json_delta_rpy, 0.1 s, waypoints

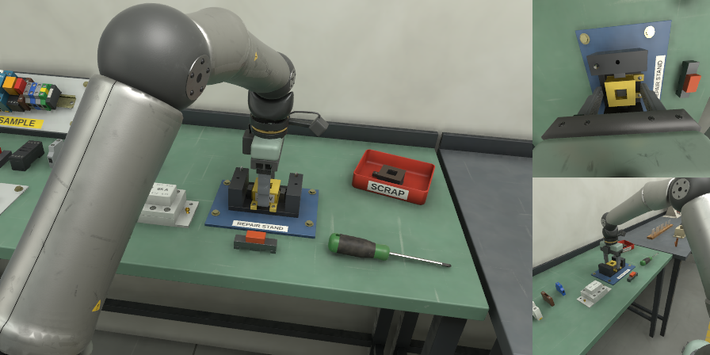R 575 -180 40, 0 0 -100, -100 0 0, 68. Camera -161 -262 535, 84 9 -54, 14 -99 4

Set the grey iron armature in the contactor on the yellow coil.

{"arm": {"position": {"x": -7.8, "y": 0.0, "z": 21.1}}}
